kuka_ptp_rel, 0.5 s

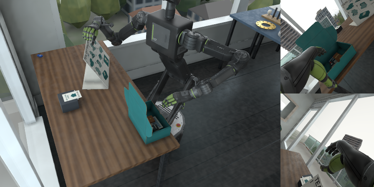R joints 23 39 11 121 74 -56 -12, 504 -238 368, 64 46 -62, 51 36 78, 49, tips 16 14 125, 21 79 126, 4 79 126, -13 79 122, -27 81 110. L joints 95 104 -112 113 -48 32 117, 379 386 158, 26 -21 -94, -73 60 -33, 96, tips 15 17 120, 21 -110 121, 4 -111 123, -12 -111 119, -28 -108 100. Torso joints 442. Base. Camera 1229 947 1134, -53 -52 -66, -72 69 3

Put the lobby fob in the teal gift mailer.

R: PTP_REL {A1 0.14, A2 -0.04, A3 -0.21, A4 0.03, A5 -0.23, A6 -0.01, A7 0.15}
R: GRIP(49.8)
L: PTP_REL {A1 0.09, A2 -0.06, A3 -0.14, A4 -0.23, A5 0.27, A6 0.08, A7 -0.29}
SET_base({forward -58.1, left -119.9, turn_left -4.35})
